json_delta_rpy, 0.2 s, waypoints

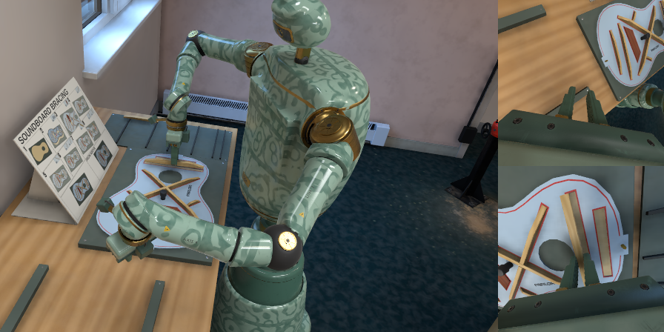R 304 -264 50, 1 11 -99, -39 -91 -11, 12. L 524 263 168, -4 -43 -90, -90 -38 23, 22. Base. Camera 647 1027 940, -37 -75 -55, -93 34 15

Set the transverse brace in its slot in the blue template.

{"right": {"position": {"x": -1.9, "y": -5.6, "z": -6.4}, "rotation": {"roll": 0.2, "pitch": 0.5, "yaw": 0.0}, "grip": 0.00}, "left": {"position": {"x": -0.1, "y": -0.2, "z": 0.1}}, "base": {"forward": 0.1, "left": -0.1, "turn_left": 0.0}}
